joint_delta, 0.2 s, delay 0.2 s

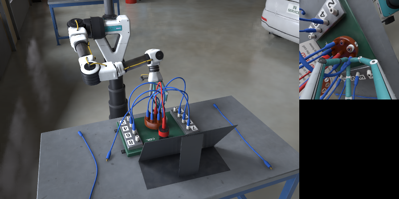R joints 72 -2 -86 101 -130 101 155, 401 193 133, 39 2 -92, -51 84 -20, 11, tips 0 -9 198, 6 7 198, -16 6 199. Torso joints 437. Base. Camera 1531 -144 935, -82 21 -54, 25 97 -1

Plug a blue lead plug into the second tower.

R510493504533515525531508t500495500i505502500m496503500 B500500500
